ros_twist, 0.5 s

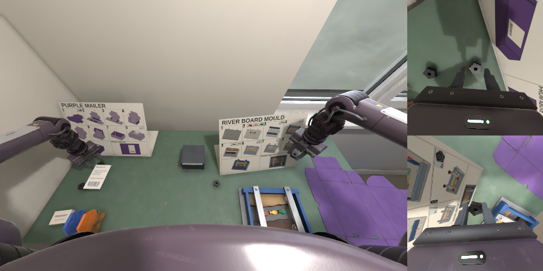R 438 -410 153, 0 0 -100, -85 -53 0, 31. L 455 560 41, 0 0 -100, 87 -50 0, 42. Base. Head 0 52. Camera 130 0 693, 61 0 -79, 0 -100 0

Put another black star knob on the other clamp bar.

right_twist: {linear: {x: 0.001, y: 0.000, z: 0.000}, angular: {x: 0.00, y: 0.00, z: 0.00}}
right_gripper: {position: 0.018}
left_twist: {linear: {x: 0.001, y: 0.000, z: -0.045}, angular: {x: 0.00, y: 0.00, z: 0.00}}
left_gripper: {position: 0.042}
cmd_vel: {linear: {x: 0.000, y: 0.000}, angular: {z: 0.000}}
head: {pan: 0.00, tilt: 0.00}
